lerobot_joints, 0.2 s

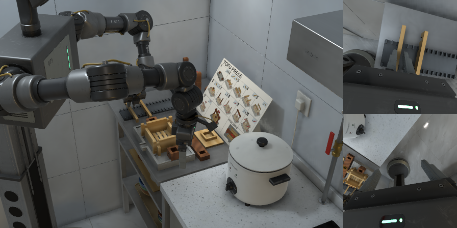R joints 111 13 -119 74 -73 26 150, 616 -177 373, 0 0 -100, 0 -100 0, 110. L joints 70 58 -131 109 -70 -29 -88, 225 529 62, -29 41 -87, 83 56 -1, 16. Torso joints 923. Base. Camera 791 -1318 1316, -16 81 -56, 98 19 0
{"right_j1.pos": 111.3, "right_j2.pos": 13.4, "right_j3.pos": -119.0, "right_j4.pos": 74.3, "right_j5.pos": -72.5, "right_j6.pos": 26.2, "right_j7.pos": 149.7, "right_grip.pos": 100, "left_j1.pos": 69.8, "left_j2.pos": 57.6, "left_j3.pos": -130.5, "left_j4.pos": 108.7, "left_j5.pos": -69.7, "left_j6.pos": -29.1, "left_j7.pos": -88.1, "left_grip.pos": 15, "t1.pos": 922.8, "forward.pos": 0.0, "left.pos": 0.0, "turn_left.pos": 0.0}

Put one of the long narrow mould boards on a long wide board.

{"right_j1.pos": 111.3, "right_j2.pos": 13.4, "right_j3.pos": -119.0, "right_j4.pos": 74.3, "right_j5.pos": -72.6, "right_j6.pos": 26.2, "right_j7.pos": 149.7, "right_grip.pos": 100, "left_j1.pos": 68.4, "left_j2.pos": 56.9, "left_j3.pos": -130.4, "left_j4.pos": 107.4, "left_j5.pos": -68.4, "left_j6.pos": -29.4, "left_j7.pos": -88.6, "left_grip.pos": 15, "t1.pos": 922.8, "forward.pos": 0.0, "left.pos": 0.0, "turn_left.pos": 0.0}
